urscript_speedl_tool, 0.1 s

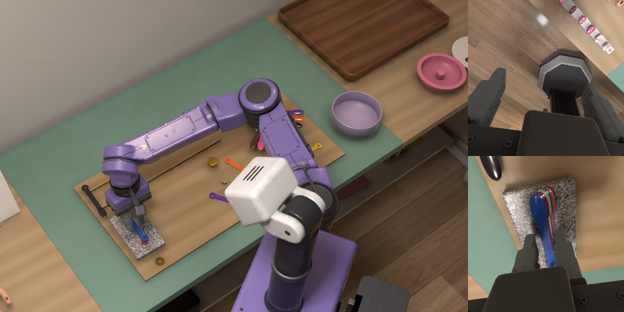R -174 1600 999, 8 99 -12, 80 0 60, 23. L -396 1329 542, 0 100 0, 37 0 93, 94. Base. Camera 1655, 3 80 60, 100 -4 0

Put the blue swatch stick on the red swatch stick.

speedl(in_tool([-0.002, 0.000, -0.019, 0.00, 0.00, 0.00]), a=5) # right
rq_move(193) # right
speedl(in_tool([0.000, 0.000, 0.000, 0.00, 0.00, 0.00]), a=5) # left
rq_move(0) # left
set_base([0.000, 0.000, 0.00])
